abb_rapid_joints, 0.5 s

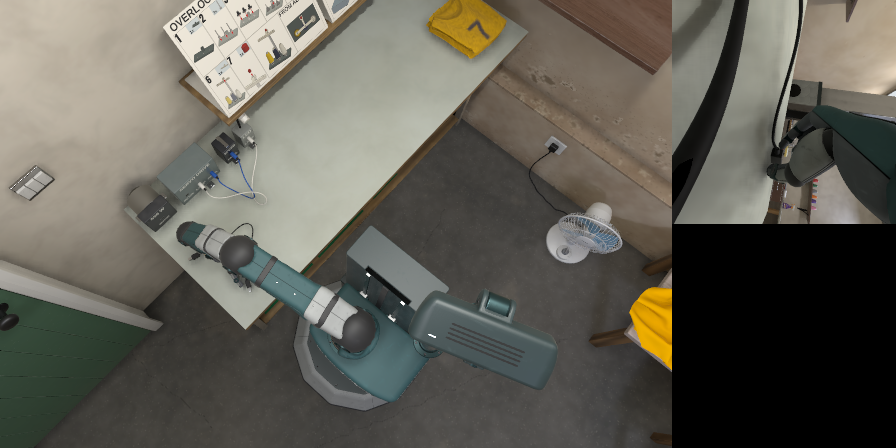R joints 81 68 72 106 121, 141 -370 14, 41 69 -59, -79 60 15, 16, tips 14 25 124, 16 69 125, 6 43 74. Torso joints 612. Base. Camera 174 72 1583, -22 -21 -95, -65 76 -2
MoveAbsJ [80.8,68.4,72.5,106.4,121.1], vmax, fine, tool0;
g_MoveTo 16.0;
Set_thumb [13.7,25.1,124.3];
Set_index [15.6,68.8,125.1];
Set_middle [6.2,43.4,74.3];
Set_torso [611.7];
Set_base [0.0,0.0,0.0];

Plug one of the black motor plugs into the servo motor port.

MoveAbsJ [80.7,68.4,72.6,106.4,121.2], vmax, fine, tool0;
g_MoveTo 6.0;
Set_thumb [15.7,33.3,124.3];
Set_index [15.6,62.4,125.2];
Set_middle [6.0,43.1,74.6];
Set_base [0.2,0.0,0.0];
